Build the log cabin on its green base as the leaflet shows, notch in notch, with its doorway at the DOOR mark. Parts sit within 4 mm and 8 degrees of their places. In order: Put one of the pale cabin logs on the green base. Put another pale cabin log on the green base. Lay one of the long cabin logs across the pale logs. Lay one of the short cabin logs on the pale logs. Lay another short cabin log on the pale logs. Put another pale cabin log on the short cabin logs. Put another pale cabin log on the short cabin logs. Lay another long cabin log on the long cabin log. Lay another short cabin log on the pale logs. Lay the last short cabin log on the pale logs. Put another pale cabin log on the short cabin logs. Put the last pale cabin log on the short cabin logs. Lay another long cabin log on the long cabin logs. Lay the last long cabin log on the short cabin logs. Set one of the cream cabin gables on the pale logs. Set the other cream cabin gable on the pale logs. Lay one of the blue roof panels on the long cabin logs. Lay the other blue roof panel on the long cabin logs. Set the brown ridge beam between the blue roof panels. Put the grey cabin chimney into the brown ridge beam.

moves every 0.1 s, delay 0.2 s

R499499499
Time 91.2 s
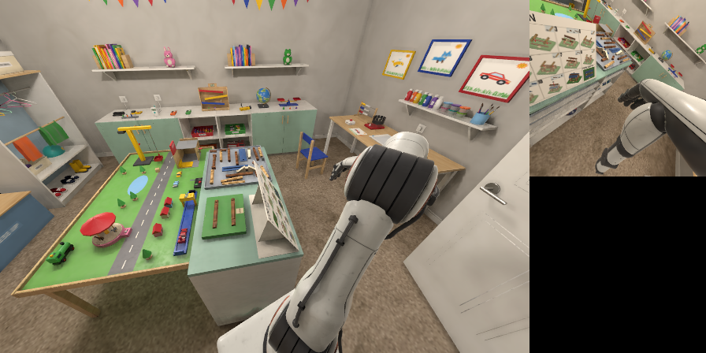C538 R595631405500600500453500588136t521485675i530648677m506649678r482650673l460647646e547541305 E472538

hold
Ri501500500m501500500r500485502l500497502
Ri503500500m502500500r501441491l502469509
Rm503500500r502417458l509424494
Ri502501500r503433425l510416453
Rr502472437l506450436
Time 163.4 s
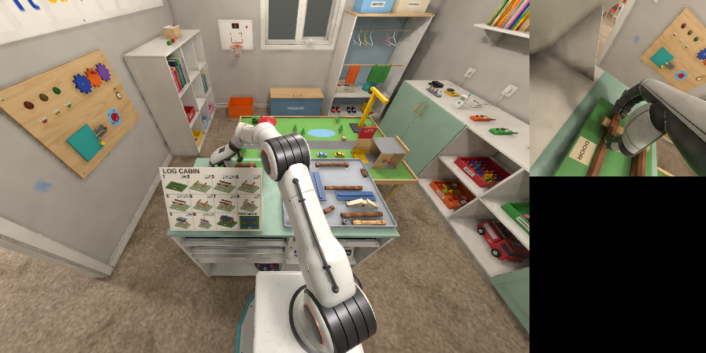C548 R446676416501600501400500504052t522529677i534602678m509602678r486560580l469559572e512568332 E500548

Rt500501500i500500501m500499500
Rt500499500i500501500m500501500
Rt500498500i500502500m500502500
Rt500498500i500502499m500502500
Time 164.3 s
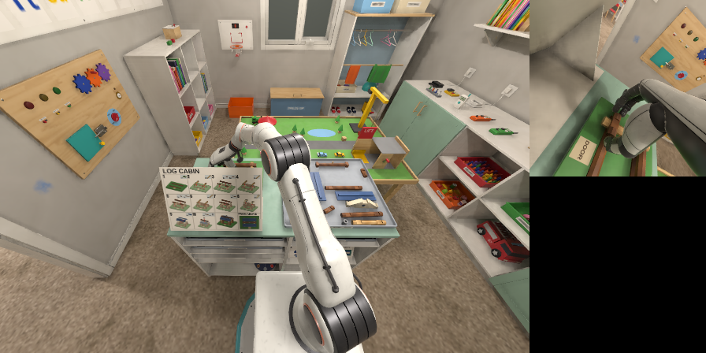C548 R446676416500600501400500504061t521525677i534607678m509607678r486560581l469559573e512568332 E500548

Rr500499506l500500504
Rr500501505l500500502
Rr500500503l500500503
Rr500500503
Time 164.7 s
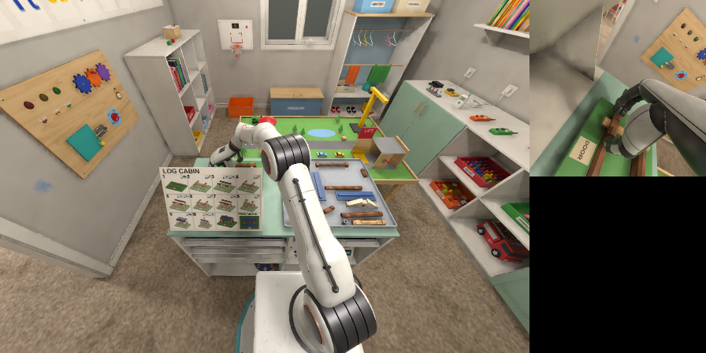C548 R446676416500600501400500504064t521524677i534609678m509608678r486557591l469556582e512568332 E500548

R502492500
R503481500500501500500l501499501
R509476504500506500500
R519481509500512500500
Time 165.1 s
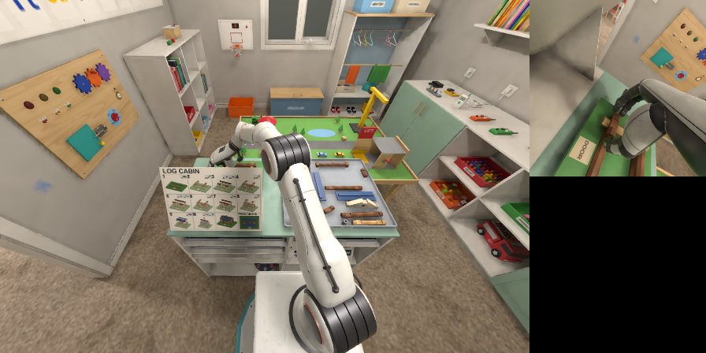C548 R447674416500600501400500504064t521524677i534609678m509608678r486557594l469556584e513568331 E500548

R526488514500516500500
R528492517500517500500
R528494517500518500500
R529495517501518500500
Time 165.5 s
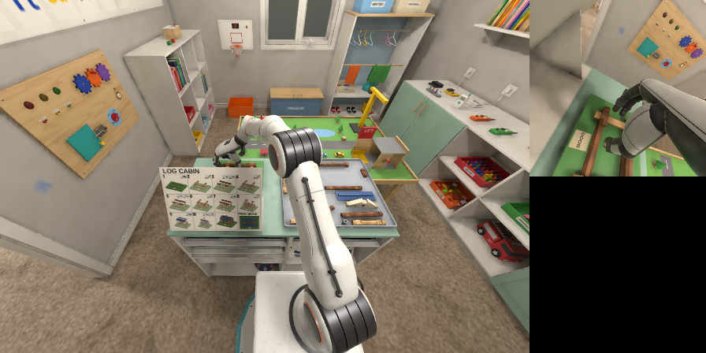C548 R455667421500600500403500523064t521524677i534609678m509609678r486557594l470555585e516562328 E500548

R529494516501518500500
R529494516501518500500
R529494516501518499500
R529494516501518499500
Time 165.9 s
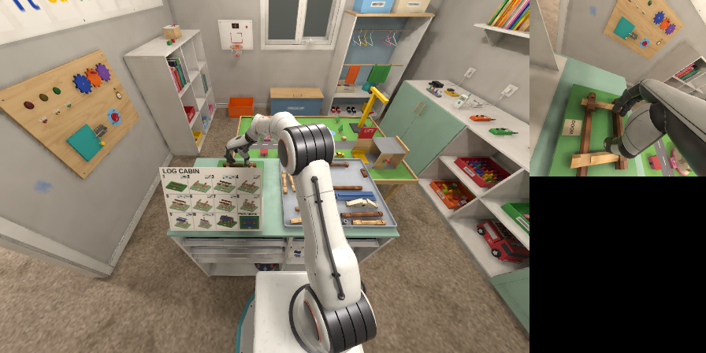C548 R467664429500600500413500549064t521524677i534609678m509609678r486557594l470555585e521558326 E500548

R528494516501518499500
R528495517501518499500
R527494515501518499500
R525494511500518500500
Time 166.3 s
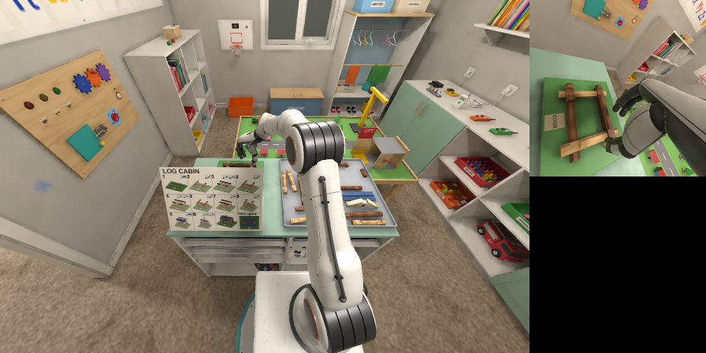C548 R478663436500600500428500569064t521524677i534609678m509609678r486557594l470555585e525555324 E500548

R524495507501518500500
R521496504501518499500
R518496500501518498500
R516496497501518498500
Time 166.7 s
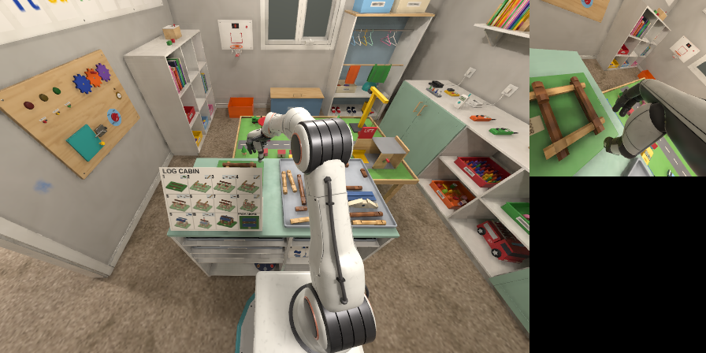C548 R491661441499600500453500588064t521524677i534609678m509609678r486557594l470555585e527553323 E500548

R515497494500518499500
R514497493500518499500
R514497492500518499500
R512497490500518498500
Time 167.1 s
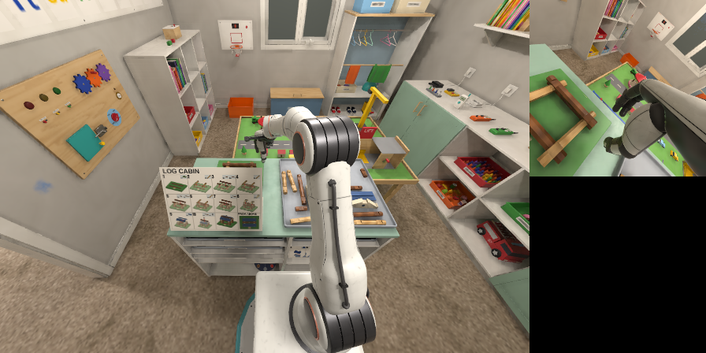C548 R498660440499600500480500598064t521524677i534609678m509609678r486557594l470555585e528549319 E500548

R511497488500518498500
R511497488500517498500
R512497487500518499500
R510498487500518499500
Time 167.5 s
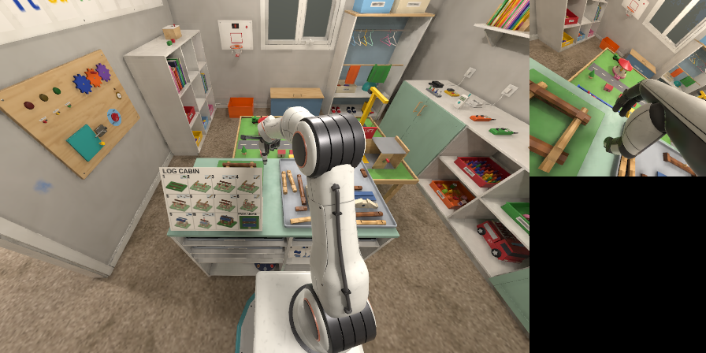C548 R503659436499600500508500600064t521524677i534609678m509609678r486557594l470555585e527546314 E500548

R509498486499518498500
R510498485499518498500
R510498484500518499500
R509498484500518499500
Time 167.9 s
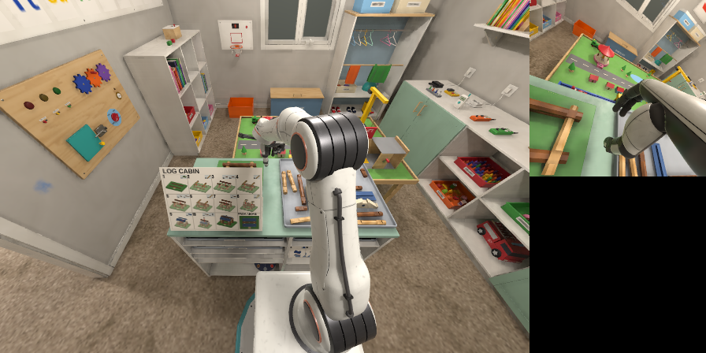C548 R507658431500600500535500594064t521524677i534609678m509609678r486557594l470555585e525543310 E500548

R509498484499518499500
R509498485499518499500
R510498484499518499500
R510498484499518499500
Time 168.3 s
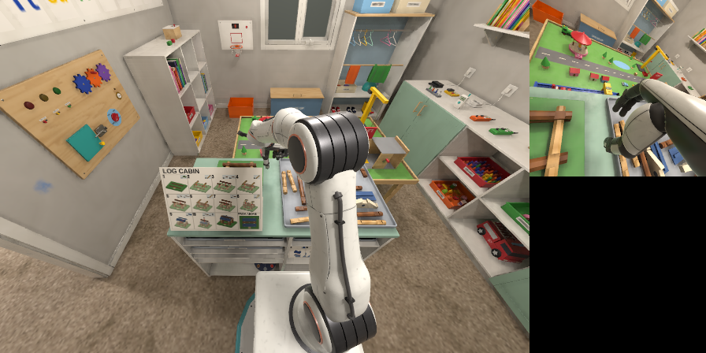C548 R511657424499600501560500580064t521524677i534609678m509609678r486557594l470555585e524542308 E500548

R510498484499518499500
R509499485499518499500
R509499484499519500500
R509498484498518500500
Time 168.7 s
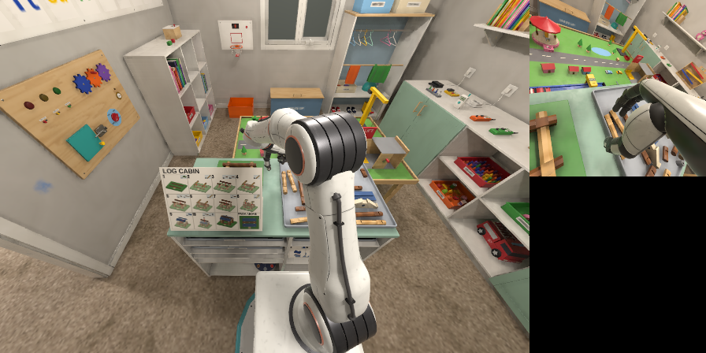C548 R516656418500600501580500561064t521524677i534609678m509609678r486557594l470555585e523542307 E500548

R510498484498518499500
R510498485499518499500
R510498484499519500500
R510498484499518500500
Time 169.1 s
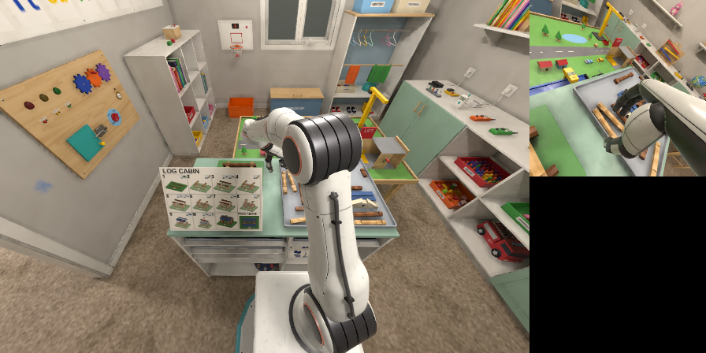C548 R519656412500600500592500539064t521524677i534609678m509609678r486557594l470555585e522542308 E500548

R510499484499518500500
R510499484499519500500
R510498484499518500500
R510498484499518499500
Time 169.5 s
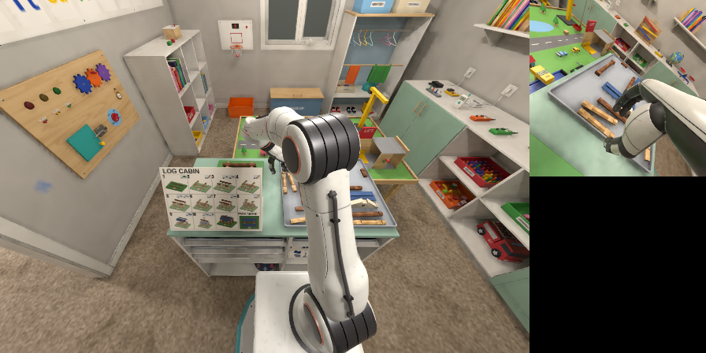C548 R524655405499600501600501508064t521524677i534609678m509609678r486557594l470555585e522543309 E500548

R510498484499518499500
R509498484499518500500
R509498484499519500500
R510498484499518500500
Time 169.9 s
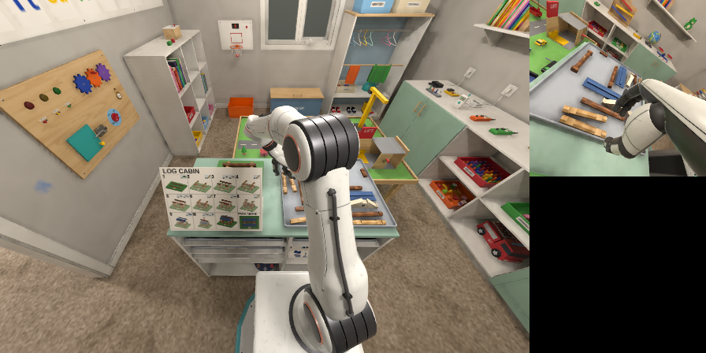C548 R528655398500600501598500481064t521524677i534609678m509609678r486557594l470555585e522544311 E500548

R510498485499518500500
R510498484499518500500
R508499488499514501500
R504499493
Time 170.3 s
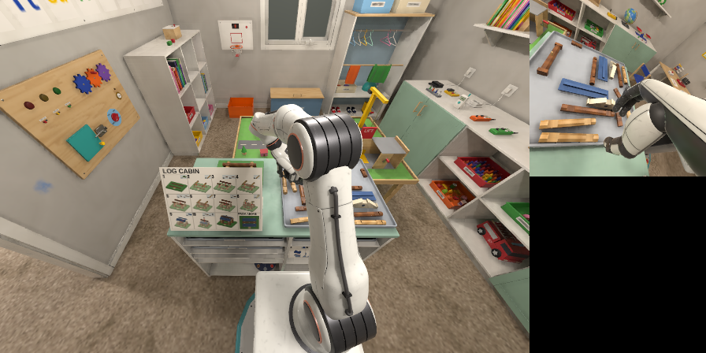C548 R531654392500600501590500457064t521524677i534609678m509609678r486557594l470555585e524544312 E500548

hold
hold
hold
R505499493500508500500
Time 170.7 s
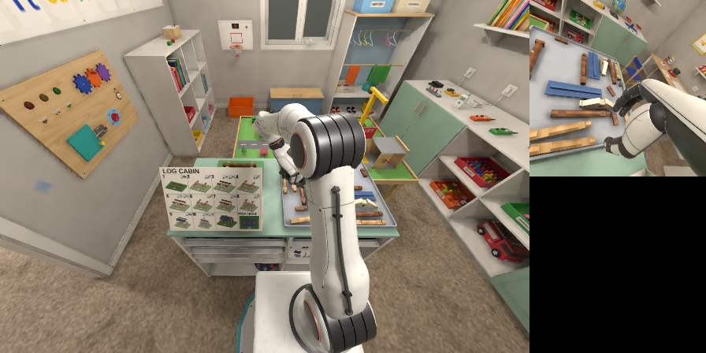C548 R533654389499600500584501446064t521524677i534609678m509609678r486557594l470555585e525544312 E500548

R509498487500516500500
R511498484500519500500
R510498484500518500500
R510498485500518500500
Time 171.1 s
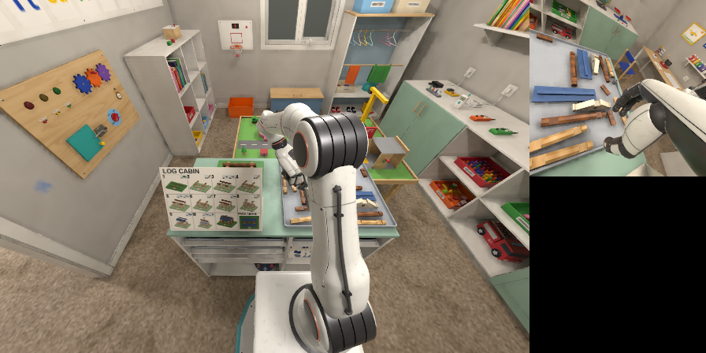C548 R535653386499600500575501434064t521524677i534609678m509609678r486557594l470555585e527545313 E500548

R510498485499518500500
R510498485499518500500
R509498484500518500500
R510497484500518500500
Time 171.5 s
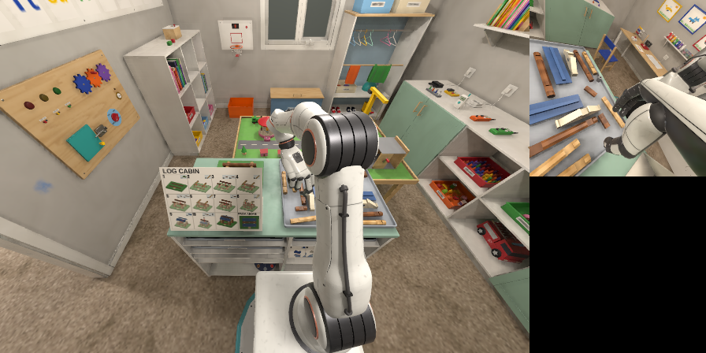C548 R539653380500600500556500417064t521524677i534609678m509609678r486557594l470555585e530544313 E500548

R510497484499518501500
R510498484499518501500
R509498485500517500500
R508498488500514500500
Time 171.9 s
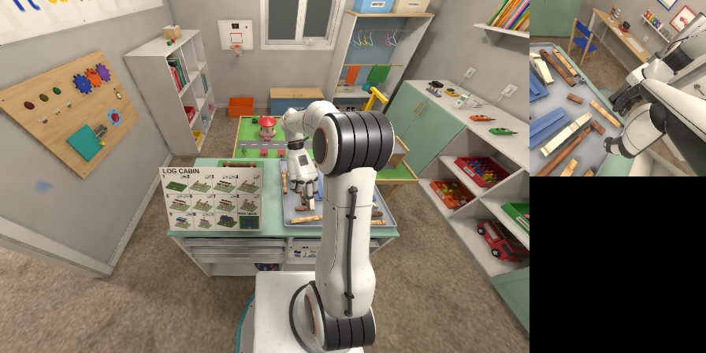C548 R542652374500600500531500405064t521524677i534609678m509609678r486557594l470555585e534542311 E500548

R506499491500510500500
R504499495500506500500
hold
hold
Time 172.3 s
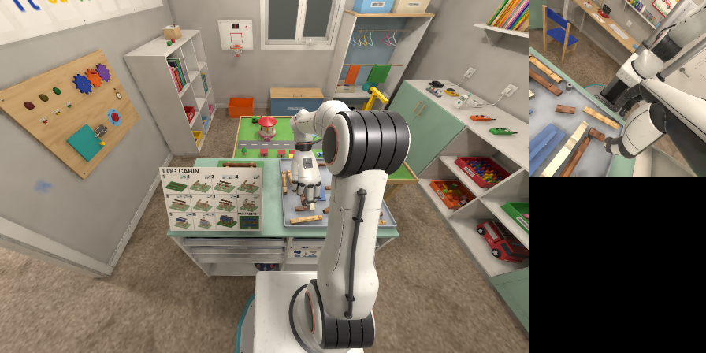C548 R546652369500600501508501400064t521524677i534609678m509609678r486557594l470555585e538541309 E500548

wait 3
R500500498
hold
hold
R500499499
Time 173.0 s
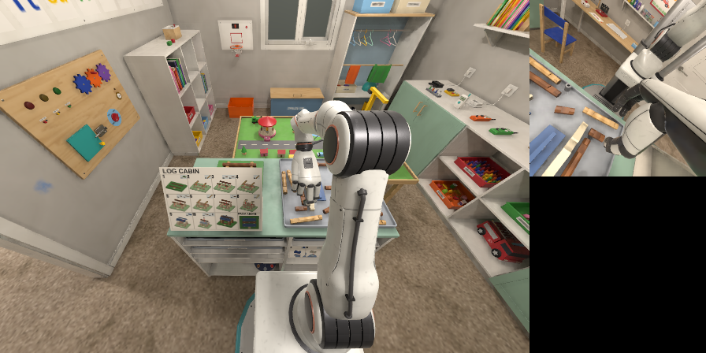C548 R546652368500600501508501400064t521524677i534609678m509609678r486557594l470555585e538541308 E500548

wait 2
R500504499e500505501
R500511499e500513501
R500519499e500520501
R501524499e500522502
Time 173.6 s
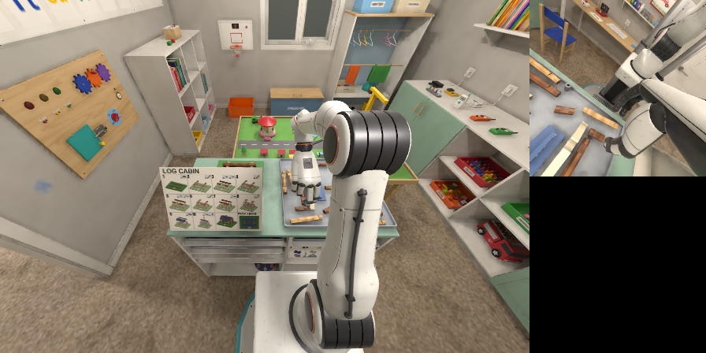C548 R546652368500600501508501400064t521524677i534609678m509609678r486557594l470555585e538541309 E500548

R501525499e500522502
R501521499e500521501
R500519499e500520500
R500518499e500520500
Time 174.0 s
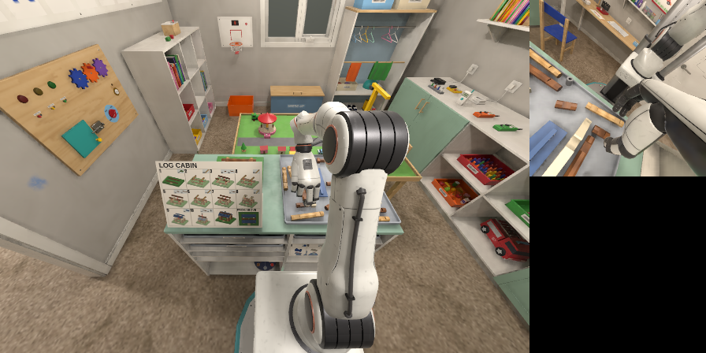C548 R546653368500600500508500400064t521524677i534609678m509609678r486557594l470555585e538542309 E500548

R500516499e500520499
R501510499e500516498
hold
hold
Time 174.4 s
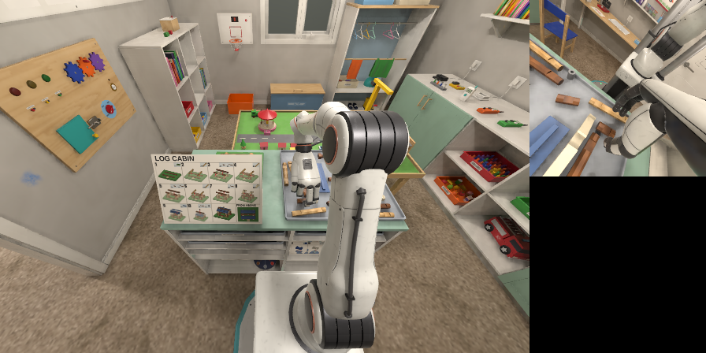C548 R546653368500600500508500400064t521524677i534609678m509609678r486557594l470555585e538542309 E500548

hold
hold
hold
Rt500506500i500495500m500495500
